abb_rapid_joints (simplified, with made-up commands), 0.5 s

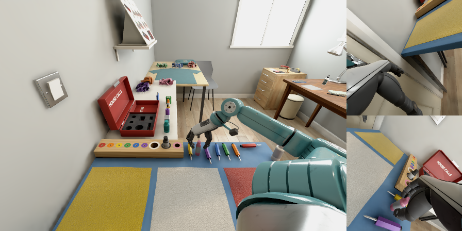R joints -33 59 49 108 91 -70 -38, 351 -501 907, 0 0 -100, 86 50 0, 37, tips 15 21 125, 21 72 125, 4 73 126. L joints -3 4 -36 144 -23 -99 24, 330 107 849, 0 0 -100, -100 0 0, 96, tips 15 12 123, 21 -106 124, 4 -106 125. Torso joints 281. Base. Head -50 32. Camera 136 -69 1358, 55 -65 -53, -77 -64 0
T_ROB_R: MoveAbsJ [-32.6,59.0,49.1,108.3,91.0,-70.4,-38.0], v10, fine, tool0;
T_ROB_R: g_MoveTo 36.6;
T_ROB_R: Set_thumb [15.3,20.8,124.5];
T_ROB_R: Set_index [20.9,72.1,125.3];
T_ROB_R: Set_middle [3.9,72.7,125.6];
T_ROB_L: MoveAbsJ [-2.7,4.2,-35.5,143.9,-23.5,-99.4,24.0], v10, fine, tool0;
T_ROB_L: g_MoveTo 96.0;
T_ROB_L: Set_thumb [15.2,12.0,123.1];
T_ROB_L: Set_index [21.2,-105.7,124.2];
T_ROB_L: Set_middle [4.1,-106.2,125.3];
Set_torso [280.7];
Set_base [0.0,0.0,0.0];
Set_head [-49.9,32.0];

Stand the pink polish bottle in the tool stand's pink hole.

T_ROB_R: MoveAbsJ [-32.6,59.0,49.1,108.3,90.9,-70.3,-38.0], v10, fine, tool0;
T_ROB_R: g_MoveTo 20.9;
T_ROB_R: Set_thumb [15.4,29.1,124.6];
T_ROB_R: Set_index [20.9,63.5,125.4];
T_ROB_R: Set_middle [3.9,62.4,125.7];
Set_base [-0.3,0.0,0.0];
Set_head [-49.8,32.1];
